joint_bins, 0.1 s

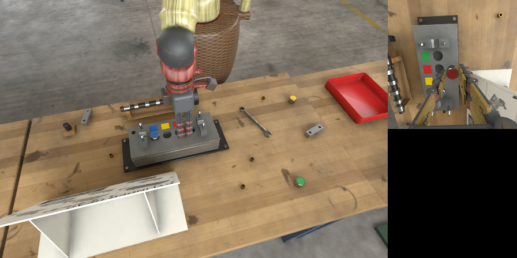R joints -1 22 27 87 0 43 69, 639 17 153, 2 0 -100, 93 37 2, 28. Torso joints 252. Base. Camera 1026 107 705, -57 -8 -82, -14 99 -1

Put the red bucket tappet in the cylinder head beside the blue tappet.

130 126 130 132 128 123 126 29 128 128 128 128
